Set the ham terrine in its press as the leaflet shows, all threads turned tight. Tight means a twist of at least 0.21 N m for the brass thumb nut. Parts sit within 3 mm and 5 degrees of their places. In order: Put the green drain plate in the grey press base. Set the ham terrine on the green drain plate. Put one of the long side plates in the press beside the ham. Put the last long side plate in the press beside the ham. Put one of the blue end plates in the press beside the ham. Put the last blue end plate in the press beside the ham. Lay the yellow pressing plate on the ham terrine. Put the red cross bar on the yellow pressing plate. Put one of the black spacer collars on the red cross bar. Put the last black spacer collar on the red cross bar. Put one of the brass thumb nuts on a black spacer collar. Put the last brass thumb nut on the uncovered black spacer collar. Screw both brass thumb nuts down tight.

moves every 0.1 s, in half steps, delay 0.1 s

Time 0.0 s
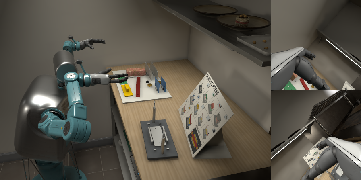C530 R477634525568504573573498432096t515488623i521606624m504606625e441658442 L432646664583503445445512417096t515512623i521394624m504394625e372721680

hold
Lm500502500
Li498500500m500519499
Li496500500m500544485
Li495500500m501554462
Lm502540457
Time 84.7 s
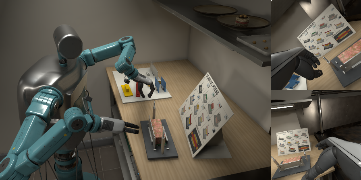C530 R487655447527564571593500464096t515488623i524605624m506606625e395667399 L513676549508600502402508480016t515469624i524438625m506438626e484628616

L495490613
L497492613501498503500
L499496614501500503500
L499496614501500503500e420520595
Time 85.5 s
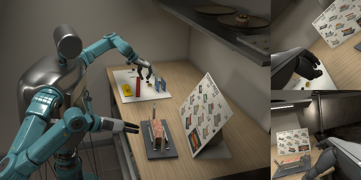C530 R487655447527564571593500464096t515488623i524605624m506606625e395667399 L513673597505600501402506479016t515469624i524438625m506438626e452637656

L508502613499498502500
L510504614499498502500
L512506613
L514506614
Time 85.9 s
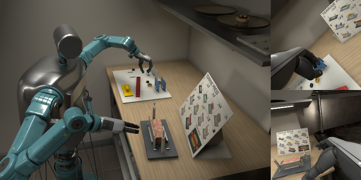C530 R487655447527564571593500464096t515488623i524605624m506606625e395667399 L515674621504600501402504478016t515469624i524438625m506438626e436643664

L515508612501498503500
L517508613
L520508612
L520510612500500500500
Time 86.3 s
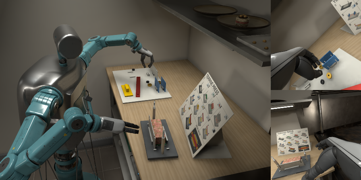C530 R487655447527564571593500464096t515488623i524605624m506606625e395667399 L519676646503600501403503478016t515469624i524438625m506438626e427645666

L522514610499500502500
L525514609
L527516608
L527518608500498500500
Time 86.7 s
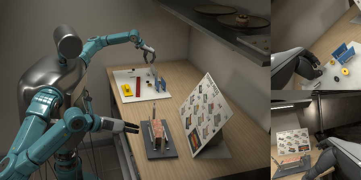C530 R487655447527564571593500464096t515488623i524605624m506606625e395667399 L524679669501600500403501478016t515469624i524438625m506438626e428645665

L529522609
L531524603502498501500
Re498500499 L529530589e559490483
L525532571
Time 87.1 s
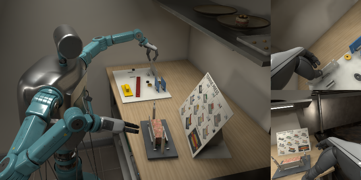C530 R487655447527565571593500464096t515488623i524605624m506606625e395667399 L530685691500600499403500477016t515469624i524438625m506438626e439644663

L516528545
L509528521
L503516508
hold
